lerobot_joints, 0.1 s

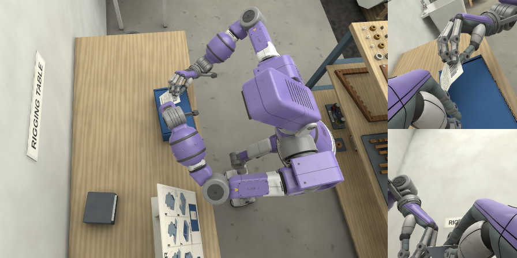R joints 79 94 -93 114 59 53 38, 440 -280 1035, 56 77 -31, 53 -4 85, 0, tips 15 40 123, 21 51 125, 4 53 125, -12 59 121. L joints 100 0 -64 80 75 -80 0, 467 -178 1007, -13 6 -99, -26 96 10, 0, tips 15 -41 125, 21 -53 126, 4 -50 125, -13 -51 122. Torso joints 424. Base. Camera 544 334 2108, -13 -38 -92, -98 18 6
{"right_j1.pos": 79.0, "right_j2.pos": 94.3, "right_j3.pos": -92.5, "right_j4.pos": 114.4, "right_j5.pos": 59.3, "right_j6.pos": 53.4, "right_j7.pos": 38.1, "right_grip.pos": 0, "right_thumb_x.pos": 14.9, "right_thumb_y.pos": 40.2, "right_thumb_z.pos": 123.2, "right_index_x.pos": 20.8, "right_index_y.pos": 51.2, "right_index_z.pos": 125.0, "right_middle_x.pos": 4.2, "right_middle_y.pos": 53.0, "right_middle_z.pos": 124.8, "right_ring_x.pos": -11.9, "right_ring_y.pos": 59.2, "right_ring_z.pos": 120.8, "left_j1.pos": 100.4, "left_j2.pos": -0.4, "left_j3.pos": -63.8, "left_j4.pos": 79.5, "left_j5.pos": 74.5, "left_j6.pos": -80.1, "left_j7.pos": 0.2, "left_grip.pos": 0, "left_thumb_x.pos": 15.4, "left_thumb_y.pos": -40.5, "left_thumb_z.pos": 124.7, "left_index_x.pos": 21.0, "left_index_y.pos": -52.7, "left_index_z.pos": 125.7, "left_middle_x.pos": 4.1, "left_middle_y.pos": -50.5, "left_middle_z.pos": 125.4, "left_ring_x.pos": -13.0, "left_ring_y.pos": -51.1, "left_ring_z.pos": 121.7, "t1.pos": 424.3, "forward.pos": 0.0, "left.pos": 0.0, "turn_left.pos": 0.0}

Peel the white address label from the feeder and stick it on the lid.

{"right_j1.pos": 78.8, "right_j2.pos": 94.2, "right_j3.pos": -92.8, "right_j4.pos": 113.9, "right_j5.pos": 58.9, "right_j6.pos": 53.9, "right_j7.pos": 38.3, "right_grip.pos": 0, "right_thumb_x.pos": 15.9, "right_thumb_y.pos": 45.2, "right_thumb_z.pos": 122.2, "right_index_x.pos": 20.8, "right_index_y.pos": 48.1, "right_index_z.pos": 124.0, "right_middle_x.pos": 4.2, "right_middle_y.pos": 52.0, "right_middle_z.pos": 124.8, "right_ring_x.pos": -11.9, "right_ring_y.pos": 59.4, "right_ring_z.pos": 120.9, "left_j1.pos": 101.7, "left_j2.pos": -1.9, "left_j3.pos": -65.1, "left_j4.pos": 76.4, "left_j5.pos": 75.8, "left_j6.pos": -78.7, "left_j7.pos": -2.2, "left_grip.pos": 0, "left_thumb_x.pos": 15.4, "left_thumb_y.pos": -50.5, "left_thumb_z.pos": 121.7, "left_index_x.pos": 21.0, "left_index_y.pos": -46.7, "left_index_z.pos": 123.7, "left_middle_x.pos": 4.1, "left_middle_y.pos": -47.5, "left_middle_z.pos": 124.4, "left_ring_x.pos": -13.0, "left_ring_y.pos": -51.0, "left_ring_z.pos": 121.7, "t1.pos": 423.2, "forward.pos": 0.1, "left.pos": 0.0, "turn_left.pos": 0.0}
